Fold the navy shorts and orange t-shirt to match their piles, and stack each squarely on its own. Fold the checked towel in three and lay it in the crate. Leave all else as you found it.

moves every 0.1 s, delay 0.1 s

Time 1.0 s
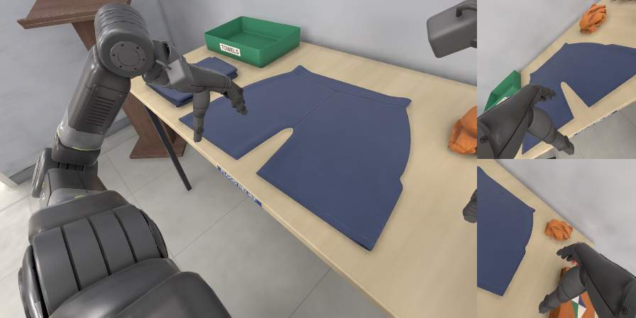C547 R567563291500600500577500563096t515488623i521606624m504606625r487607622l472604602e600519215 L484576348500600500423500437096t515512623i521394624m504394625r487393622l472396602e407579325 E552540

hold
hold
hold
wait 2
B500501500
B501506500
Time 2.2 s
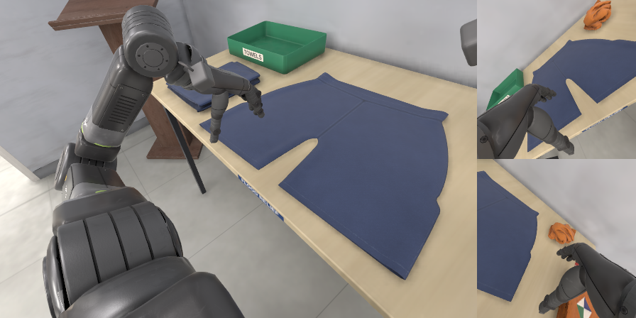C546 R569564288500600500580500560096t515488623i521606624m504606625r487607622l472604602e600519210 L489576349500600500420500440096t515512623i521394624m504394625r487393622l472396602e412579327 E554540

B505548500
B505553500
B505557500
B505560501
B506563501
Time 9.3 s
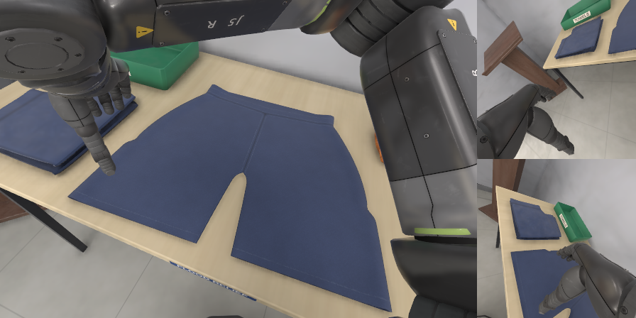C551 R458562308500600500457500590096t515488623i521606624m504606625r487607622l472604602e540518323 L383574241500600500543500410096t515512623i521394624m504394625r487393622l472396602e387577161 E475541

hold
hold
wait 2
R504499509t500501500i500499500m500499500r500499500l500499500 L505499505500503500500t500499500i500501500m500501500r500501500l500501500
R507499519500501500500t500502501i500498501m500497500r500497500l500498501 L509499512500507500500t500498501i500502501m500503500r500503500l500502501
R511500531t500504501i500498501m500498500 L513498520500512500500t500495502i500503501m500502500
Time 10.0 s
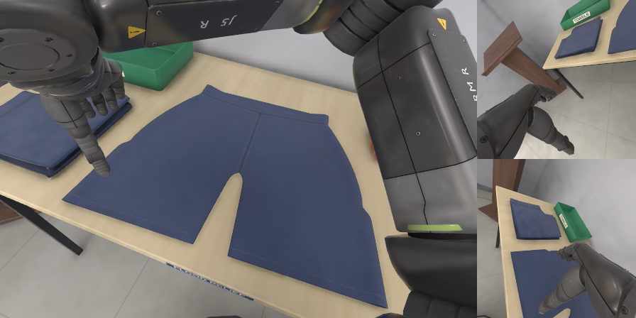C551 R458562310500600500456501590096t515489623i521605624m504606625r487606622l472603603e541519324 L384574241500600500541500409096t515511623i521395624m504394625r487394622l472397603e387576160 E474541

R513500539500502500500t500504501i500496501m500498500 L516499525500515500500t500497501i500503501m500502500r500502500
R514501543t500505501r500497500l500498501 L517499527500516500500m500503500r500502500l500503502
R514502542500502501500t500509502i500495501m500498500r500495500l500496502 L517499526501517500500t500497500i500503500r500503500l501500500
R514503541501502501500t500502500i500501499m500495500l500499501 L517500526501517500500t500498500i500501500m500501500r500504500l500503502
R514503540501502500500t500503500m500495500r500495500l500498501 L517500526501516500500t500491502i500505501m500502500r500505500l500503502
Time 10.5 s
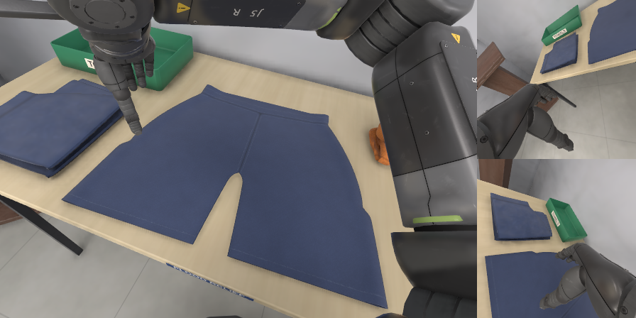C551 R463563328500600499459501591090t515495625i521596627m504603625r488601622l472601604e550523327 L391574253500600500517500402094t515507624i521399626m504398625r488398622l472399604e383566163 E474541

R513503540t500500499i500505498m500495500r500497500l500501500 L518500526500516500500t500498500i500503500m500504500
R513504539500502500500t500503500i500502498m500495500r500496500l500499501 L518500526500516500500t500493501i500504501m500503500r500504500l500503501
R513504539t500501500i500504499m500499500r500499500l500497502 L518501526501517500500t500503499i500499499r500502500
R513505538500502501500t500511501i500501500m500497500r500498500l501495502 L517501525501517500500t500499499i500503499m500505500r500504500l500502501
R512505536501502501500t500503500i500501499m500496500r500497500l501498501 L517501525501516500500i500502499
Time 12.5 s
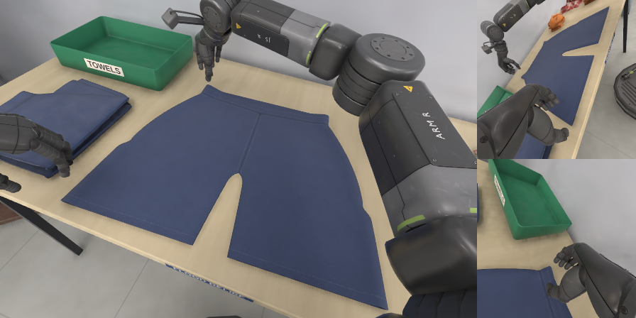C551 R485593404500600499467501594047t515518624i521580625m504580625r488580622l472582609e555547332 L425590308500600499415499447053t515487624i521419626m504419625r488420622l472418609e380527225 E474541

R504514513501501500500t500499500i500498500 L509522510500506500500t500499500i500503500m500502500l500501500
R504510508t500493501 L506515507500505500500t500496500i500503500
R502505503 L503506503t500490499i500507500m500504500
Lt500501500i501500500m500501500
Li500499500
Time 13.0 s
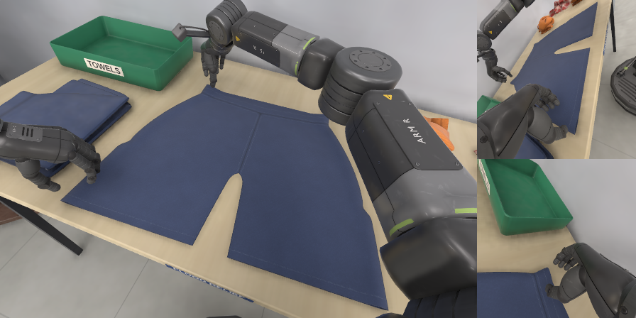C551 R486601410500600500468500595045t515518624i521577625m504578625r488578622l472580609e552551332 L429600313500600499410500457042t515480624i521424625m504423625r488422622l472420609e382533235 E474541

R501498499
hold
L500499500
hold
R500497498
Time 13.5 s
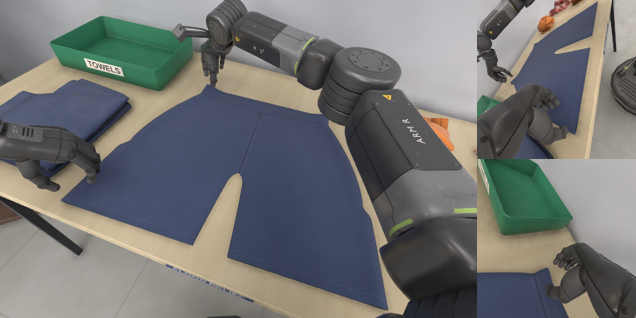C551 R486600410500600500468500595046t515517624i521577625m504578625r488578622l472580609e551551332 L429600313500600500410500457045t515483624i521423625m504423625r488422622l472420609e382533235 E474541

hold
hold
hold
L498481498
R501499499 L495463496
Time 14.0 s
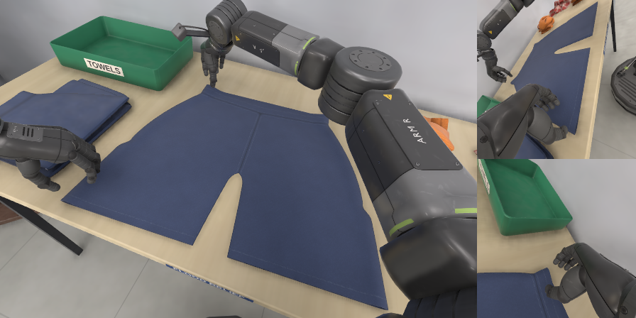C551 R486600410500600500468500595046t515517624i521577625m504578625r488578622l472580609e552551332 L429600313500600499410499457045t515483624i521423625m504423625r488422622l472420609e382533235 E474541

L494453496
L495457495
L497473497
hold
L500499500
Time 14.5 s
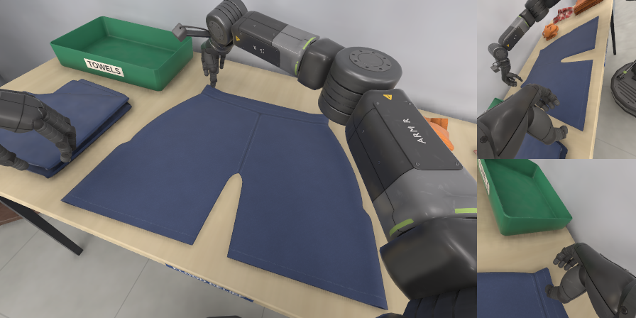C551 R486600410500600500468500595046t515517624i521577625m504578625r488578622l472580609e551551332 L427582312500600500410500457045t515483624i521423625m504423625r488422622l472420609e382526231 E474541

hold
hold
L500498498501500500500
L497498498
L492497498502499501500
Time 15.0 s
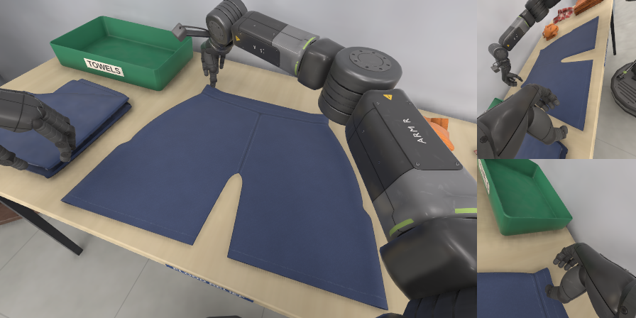C551 R486600410500600500468500595046t515517624i521577625m504578625r488578622l472580609e552551332 L426581312500600500410500457045t515483624i521423625m504423625r488422622l472420609e382526230 E474541

L488495497503498502500
L484493495505497503500e498492487
L480492494506496503500e497492483
L477491493507496504500e497492481
L474490491507496504500e496493476
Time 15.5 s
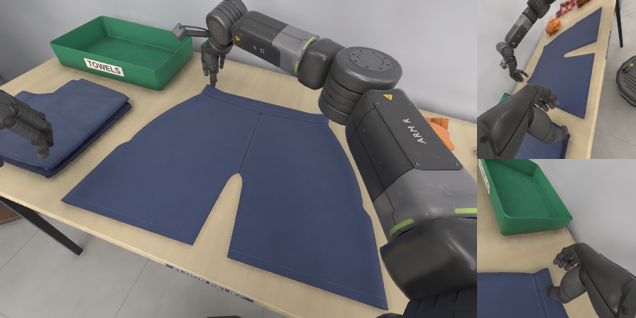C551 R487600410500600500468500595046t515517624i521577625m504578625r488578622l472580609e552551332 L418579310495600508412500452045t515483624i521423625m504423625r488422622l472420609e381523224 E474541

L472488490508495504500e496494473
L469488488510495504500e496495469
L468488486511495504500e496497466
L469487484511494504500e497498463
L470488482512494504500e497503462
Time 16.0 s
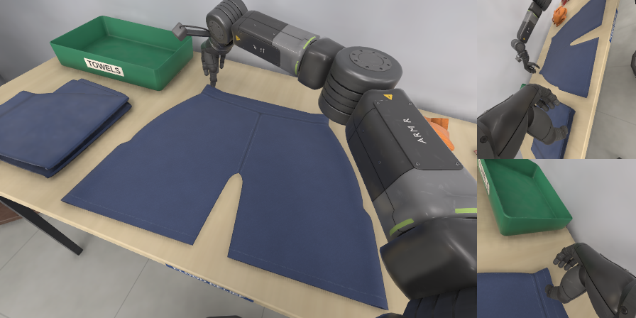C551 R487600410500600500468500595046t515517624i521577625m504578625r488578622l472580609e552551332 L402573305487596524417502445045t515483624i521423625m504423625r488422622l472420609e379521208 E474541

L471489481513494503500e497509461
L473490481514495502500e498512461
L477492481514495501500e499516461
L482492483516496501500e500520463
L488494485517496500500e500527465
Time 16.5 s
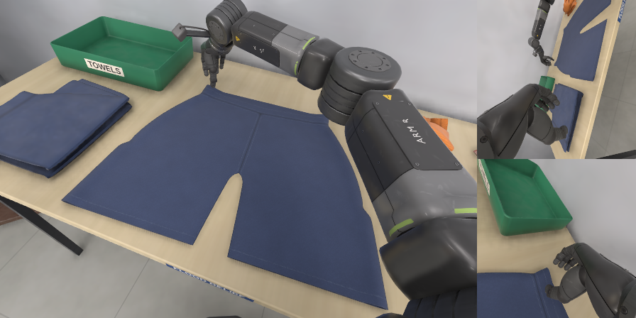C551 R486600411500600500468500595046t515517624i521577625m504578625r488578622l472580609e552551332 L387568296480587545423514438045t515483624i521423625m504423625r488422622l472420609e378526187 E474541

L494495488517497499500e500532469
L500497491517498498500e500536476
L503499493515499497500e501539481
L502503495511499494500e501538487
L500510496505499491500e500536493
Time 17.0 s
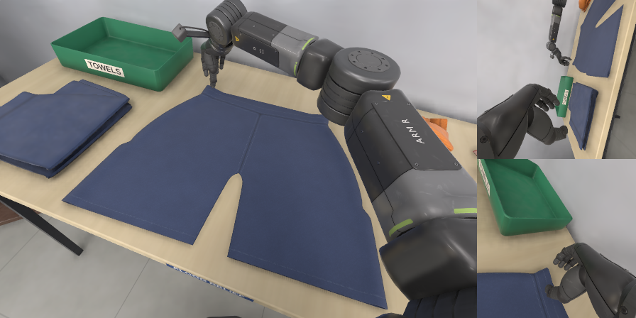C551 R486600411500600500468500595046t515517624i521577625m504578625r488578622l472580609e551551332 L385566293480570568426535442045t515483624i521423625m504423625r488422622l472420609e378544171 E474541

R501498500e499501500 L498516497500499488500e500536500
Re499499500 L499521499495500487500e499536507
L505521503494502486500
L511524507492504487500
L517522510492505488500e498530524
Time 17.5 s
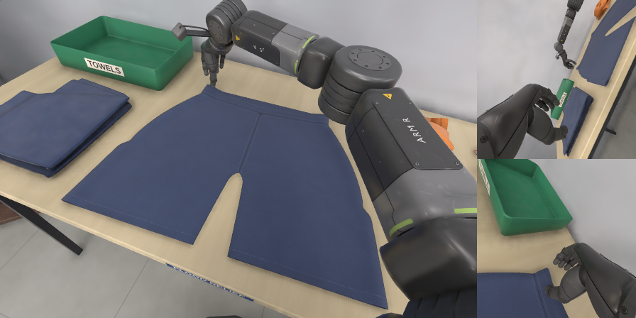C551 R487600411500600500468500595046t515517624i521577625m504578625r488578622l472580609e551550332 L386576293497575566435549441045t515483624i521423625m504423625r488422622l472420609e378563172 E474541

L522519514492507489500e497524529
L527517516491508491500e497519533
L530514518490510493500e497516537
L532511519490510495500e497512539
L533509518490511497500e498507540
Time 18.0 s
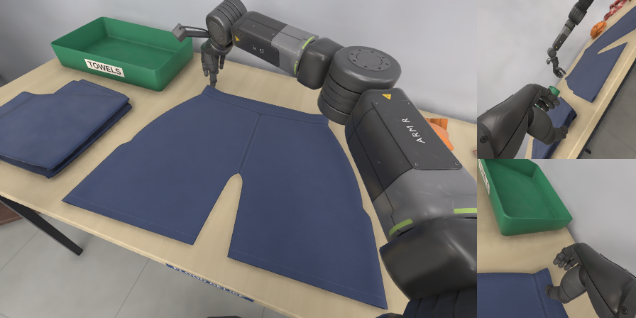C551 R486600411500600500468500595046t515517624i521577625m504578625r488578622l472580609e551551332 L399587301519584551435550442045t515483624i521423625m504423625r488422622l472420609e376575188 E474541

L534506516490511499500e499502540
L533503515490511501500e500497540
L531503513490510503500e500494539
L529502512490509505500e501491538
L526501510491508506500e502488535
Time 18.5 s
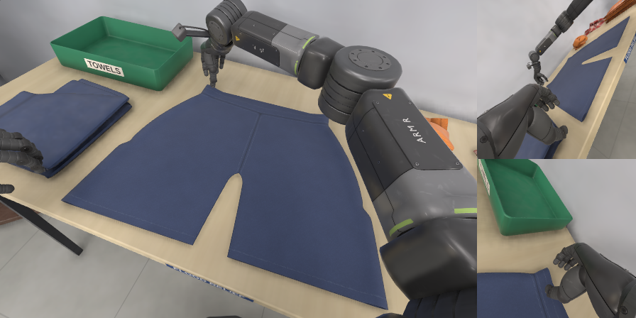C551 R486600410500600500468500595046t515517624i521577625m504578625r488578622l472580609e551550332 L416590308526592530424539447045t515483624i521423625m504423625r488422622l472420609e376575208 E474541

L523500508491508507500e503485533
L519499506492507508500e504484530
L516498506492506509500e505484528
L513498505493504509500e505484525
L511498503494504508500e505484522
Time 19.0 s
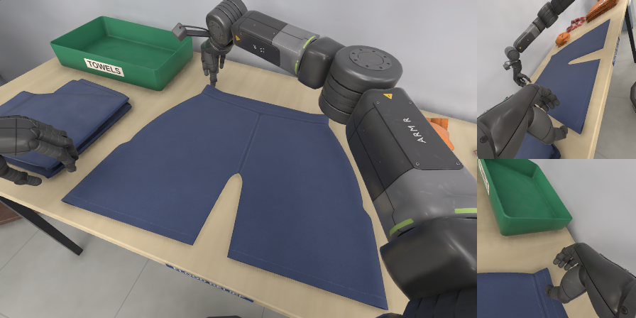C551 R486600410500600500468500595046t515517624i521577625m504578625r488578622l472580609e552550332 L426591312516598511414519453045t515483624i521423625m504423625r488422622l472420609e377568224 E474541

L508498502495503508500e505486519
L507497502495502507500e505486516
L505498501496502506500e504488513
L503497501497502505500e503490509
L502498500498501504500
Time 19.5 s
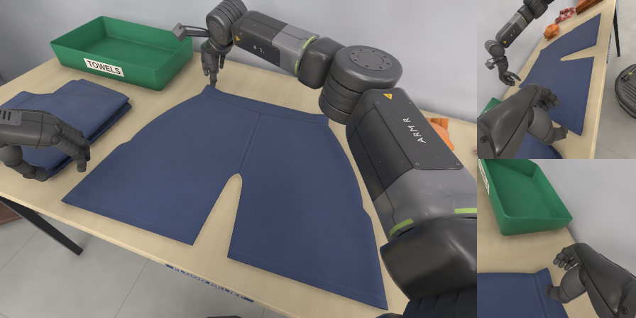C551 R486600410500600500468500595046t515517624i521577625m504578625r488578622l472580609e551550332 L429591313503600502410504456045t515483624i521423625m504423625r488422622l472420609e379560233 E474541

L502498500499500503500
hold
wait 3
L500498499
L501498498
hold
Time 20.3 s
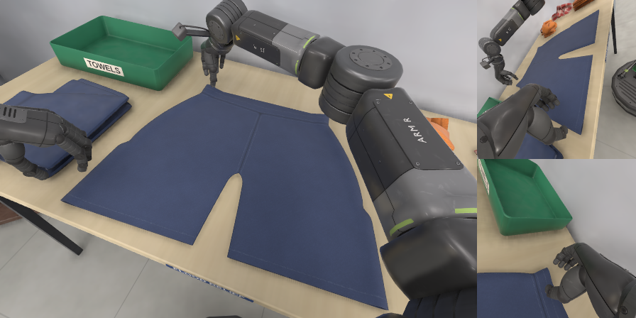C551 R487600410500600500468500595046t515517624i521577625m504578625r488578622l472580609e552550332 L429590313500600500410500457045t515483624i521423625m504423625r488422622l472420609e380558235 E474541

hold
hold
R500500497 L500503499
R500503496 L499507499
R501506494 L499513499
R501507493 L500517499
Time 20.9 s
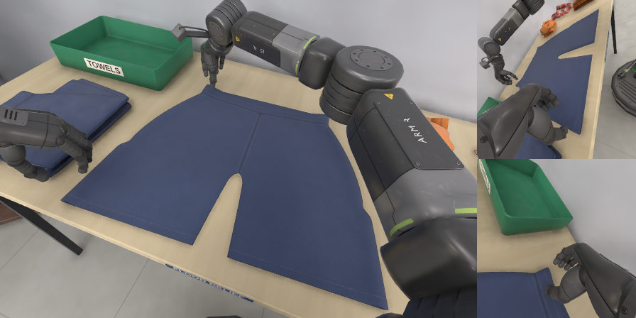C551 R486601410500600500468500595046t515517624i521577625m504578625r488578622l472580609e552551332 L429592313500600500410500457045t515483624i521423625m504423625r488422622l472420609e380559234 E474541

R500507494 L500519499
R500508496 L500519499
R500509498 L500519499
R501509498 L500519499e501507500
R500508498 L500517499e501505500
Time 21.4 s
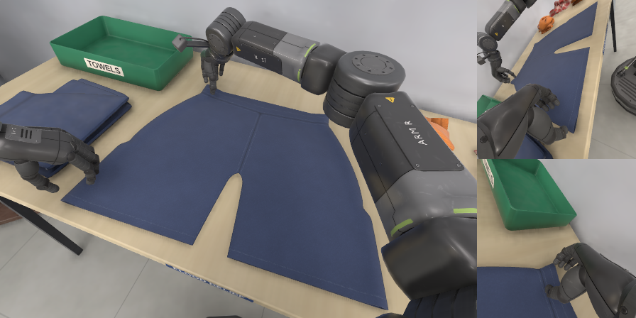C551 R486605408500600500468500595046t515517624i521577625m504578625r488578622l472580609e554553332 L429602313500600500410500457045t515483624i521423625m504423625r488422622l472420609e380564233 E474541

R501506499 L500514499e501505500
R500505499 L500511499
R501504499 L500507500
hold
L501502499
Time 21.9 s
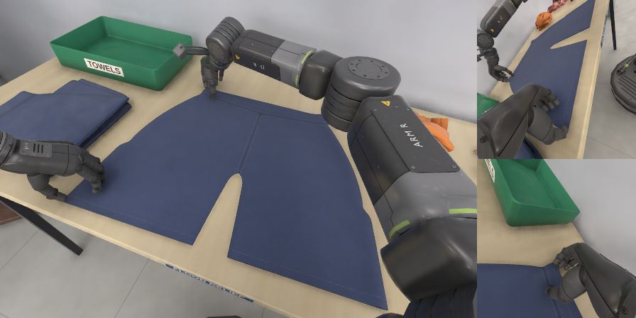C551 R486609408500600500468500595046t515517624i521577625m504578625r488578622l472580609e554554332 L428609313500600500410500457045t515483624i521423625m504423625r488422622l472420609e380566233 E474541

hold
Li500499500
R500499499t500502500i500497500m500498500r500497500l500497500 Lt500498500i500502500m499502500r500503500l500503500
Rt500505500i500498500m500499500r500494500l500494500 Lt500494500i500503500m500501500r500507500l500507500
R500499499t500512498i500494499m500497499 Lt501487498i500507499m500503499
Rt501519496i500491498m500495499r500495500l500496500 Lt501482497i500510499m500504500r500505500
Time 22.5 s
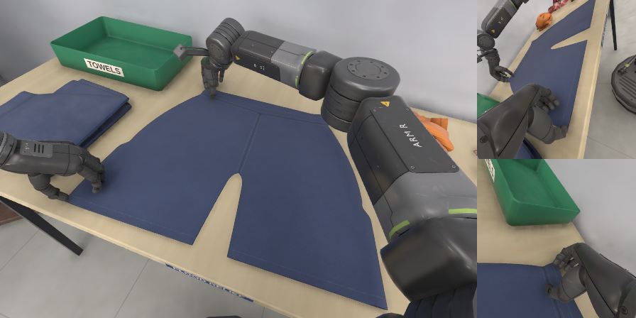C551 R486610408500600500468500595042t515519624i521575625m504576625r488574622l472576609e553555332 L428609314501600501410501457041t515480624i521425625m504425625r488426622l472424609e380566233 E474541

Rt501520495i500490498m500494499l500497500 Lt501482496i500511498m500506499r500503500l500503500
R500500499t501517495i500490498m500494499r500496500l500496500 L499501498t501485496i500512498m500506499r500504500l500504500
Rt501513496i500491498m500494499r500496500l500495500 Lt501489497i500511498m500506499r500505500l500505500
Rt501507498i500493499m500495499r500495500l500495500 Lt500494499m500505500r500505500l500505500
Rt500506499i500494499m500495500r500496500l500496500 Lt500495499i500507499m500505500r500505500l500504500
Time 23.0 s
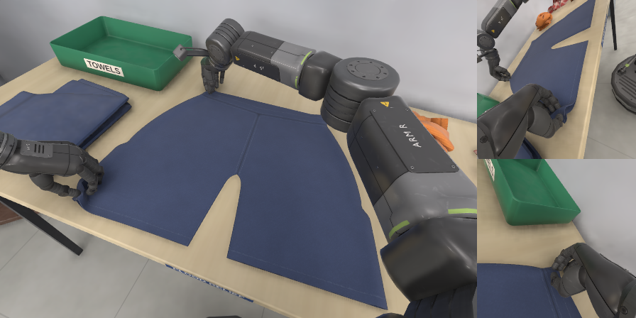C551 R486610408500600500468500595006t517544618i521562623m504568623r488568622l472570609e553555332 L429610313500600500410501456008t517458619i521437623m504433623r488433622l472431609e380566233 E474541

Rt500505500i500495500m500495500r500496500l500496500 Lt500496499i500507499m500504500r500504500l500504500
Rt500507498i499494499m500495500r500496500l500496500 Lt500493498i499508499m500505500r500504500l500504500
Rt501508497i499493498m500495499r500496500l500496500 Lt501493498i499508498m500505499r500504500l500504500
Rt501510496i499490497m500495499r500495500l500496500 Lt501490496i499510497m500506499l501504500
Rl500497500 Lt502488495i500512496m500506498r500504500l501504500
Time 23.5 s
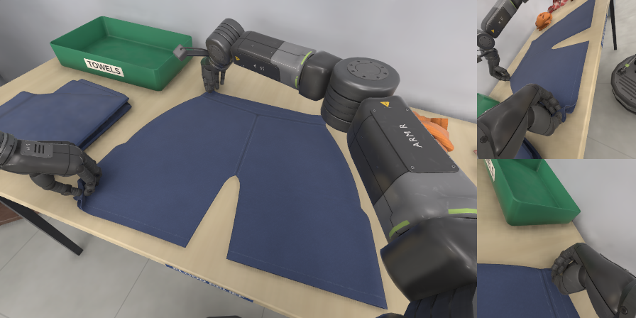C551 R486610408500600500468500595000t517547619i520559623m504561623r488562622l472564609e553555332 L429609313500600500410500457000t516455619i520440624m504438624r488439622l472437609e380566233 E474541

Rt501511495i500489497m500496499l501497500 Lt502488494m500506498
Rt502513494i500488496m500495499r500498500l501497500 Lt502486494i500513496m500506498l500502500
Rm500495499r500498500 Lt502485493i499514495m500507498r500502500l500502500
Rt502514493i500487495m500495498r500497500l500498500
Rt501515493m500495499l500498500 Lt502484493i499515495m501507498r500502500l500502500
Ri499486495r500498500 Lm501507498r500502500
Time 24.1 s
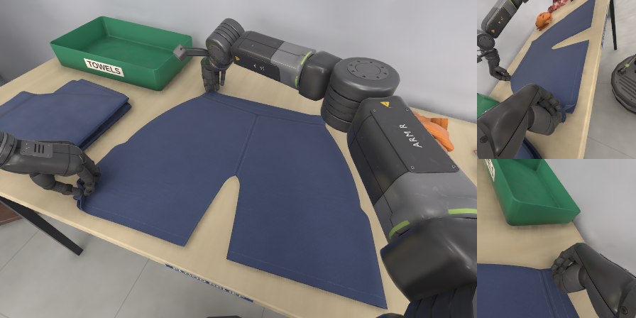C551 R486610408500600500468500595000t517548619i521558624m504557623r488557622l473559609e553555332 L428609313500600500410500457000t516454620i521441624m504440624r488443622l473442609e380566233 E474541

Rt501515493 Lt502484492
Rt501516492i499485494m501495498r500498500l500498500 Lt502483491i499516494m500508497r500502500l500502500
Ri499484494 Lt502482491
Rr500498500l500498500 Lm500508497
Li499517494r500501500
Rt501517491i499484494m500495498l500499500 Lm501508497
Lr500501500
R501499499 L499501499t502481491m500509497r500501500l500501500
R501495499i499484493r500499500l500499500 L500495499i500517493r500501500
R501490499500501500500t502518491 L500487498r500501500
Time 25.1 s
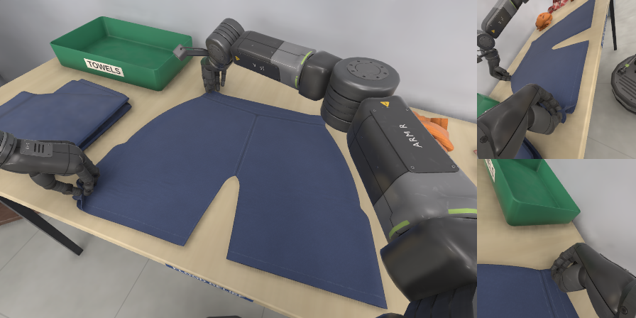C551 R486610408500600500468500595000t517548620i521558625m504555623r488553622l472555609e553555332 L428609314500600500410500457000t516455621i520441625m504442625r488446622l472445609e380566233 E474541

R501484499 L502475498500501500500t503480490i500518493m501508496r500502500l500501500
R503479498500502500500t502518491 L504467498
R504477498i500485494m500495498 L507464497500501500500m501508497l500501500
R506479498500502500500 L508465496e501483506
R507480498 L510466496500501500500t502479490e501482506
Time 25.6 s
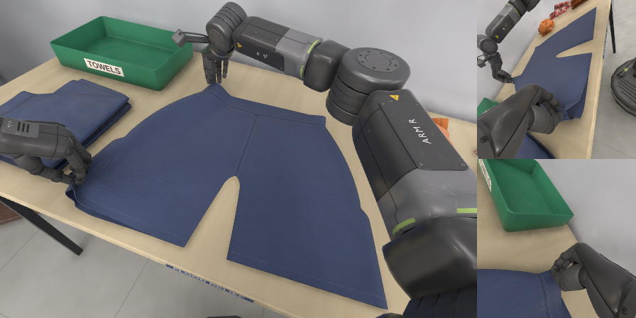C551 R487601407500600500470500596000t517551619i520557625m504555623r488552622l472554609e555551332 L431595313500600500409500458000t517455621i522441626m504444625r488448622l472446609e380561234 E474541

R507480497500502500500i500483493r500499500 L512467496i498519493
R508481496 L514468495500501500500
R509481496500502500500l500499500 L515469494r500501500l500501500
R510484496 L516472494500501500500t502478489i498520492m500508496
R508486497500501500500 L515477495
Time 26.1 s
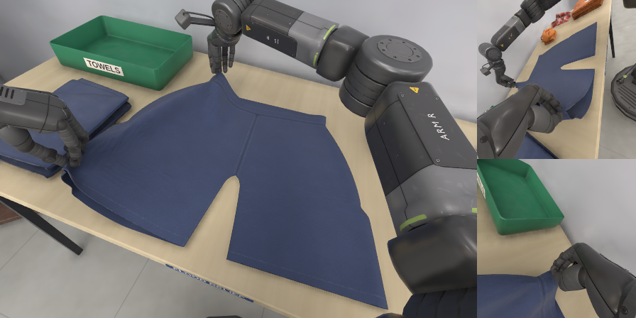C551 R492592406500600500474500596000t517551619i521557625m504554624r488552622l472554609e559546331 L437579310500600500409500459000t517455622i522441626m504445625r488449622l472447609e380553237 E474541

R507489498 L511482496r500501500l500501500
R505492498500501500500 L508487497
L504493498t501477488m501507497
hold
L500499499
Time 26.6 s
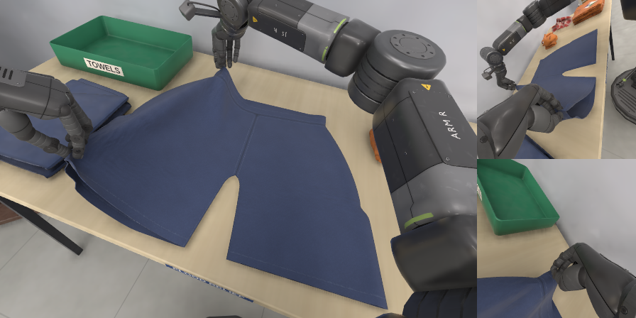C551 R494588406500600500475500597000t517551619i521557625m504554624r488552622l472553609e562544331 L442572309500600500409500460000t518455622i523442626m504446624r488450622l472448609e382549239 E474541

Li497520492
hold
hold
Lr500501500l500501500
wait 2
R502494499 L505493497500501500500
R505489499 L512486495
R509484500500501500500 L520477493e506485508
R512482500500502500500 L526473492e508481510
R514481500500502500500 L530472491500501500500
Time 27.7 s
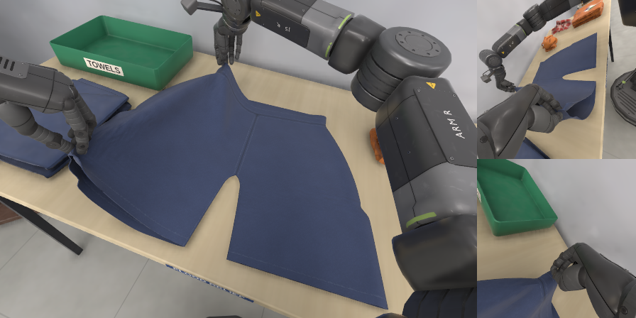C551 R496585406500600500475500597000t517551619i521557625m504554624r488552622l472553609e563543331 L446567308500600500408500460000t517455622i521441626m504447624r488451622l472449609e383546241 E474541

R515481499500502500500 L531475491
R515483498500502500500 L532478490500501500500
R516484498500502500500 L534479490500502500500
R517485497500503500500 L536480489
R518487497 L535483489500501500500
